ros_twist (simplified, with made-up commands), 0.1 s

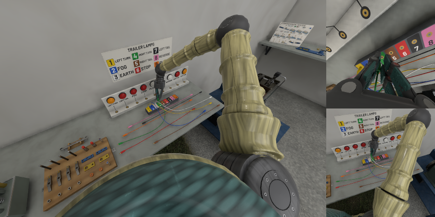R 763 -307 98, -22 20 -95, -67 -74 0, 11. Base. Head -26 49. Camera 120 -35 745, 59 -29 -76, -44 -90 0

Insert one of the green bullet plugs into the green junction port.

twist: {linear: {x: -0.014, y: -0.012, z: -0.042}, angular: {x: 0.00, y: 0.00, z: 0.00}}
gripper: {position: 0.000}
cmd_vel: {linear: {x: 0.000, y: 0.000}, angular: {z: 0.00}}
head: {pan: 0.00, tilt: 0.00}
